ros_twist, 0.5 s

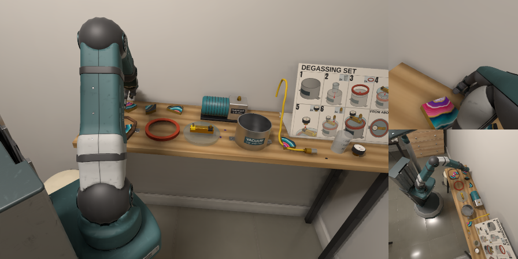R 444 501 37, -12 19 -97, 83 56 1, 52, tips 15 1 124, 15 93 126, 6 44 74. Camera -74 -358 610, 61 53 -59, 69 -73 6

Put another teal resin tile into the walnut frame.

twist: {linear: {x: -0.005, y: 0.004, z: 0.002}, angular: {x: -0.50, y: -0.62, z: 1.08}}
gripper: {position: 0.052}
thumb: {thumb_x: 0.000, thumb_y: 0.000, thumb_z: 0.000}
index: {index_x: 0.000, index_y: 0.000, index_z: 0.000}
middle: {middle_x: 0.000, middle_y: 0.000, middle_z: 0.000}
